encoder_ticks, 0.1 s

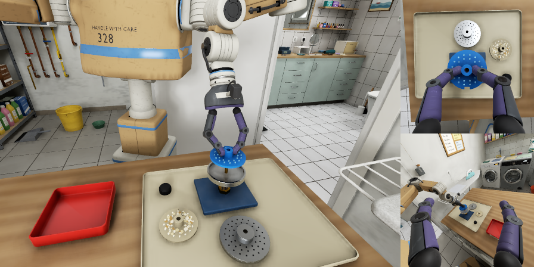R joints 89 34 -38 132 -64 -11 -127, 366 -10 508, 43 88 -21, 83 -47 -31, 126, tips 0 -74 146, 0 74 147. L joints 110 58 -118 117 -71 -23 -99, 426 412 144, 40 18 -90, 42 -91 0, 16, tips 0 16 145, 0 -17 146. Torso joints 540. Base. Camera 830 407 398, -87 -13 -47, -17 99 3
3060,2439,1616,3554,1317,1917,601,126,0,-74,146,0,74,147,3294,2708,703,3384,1242,1788,925,16,0,16,145,0,-17,146,540,0,0,2048

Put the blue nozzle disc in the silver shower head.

3060,2439,1616,3554,1317,1917,600,126,0,-74,146,0,74,147,3289,2708,702,3382,1247,1784,922,1,0,2,140,0,3,137,540,0,0,2048
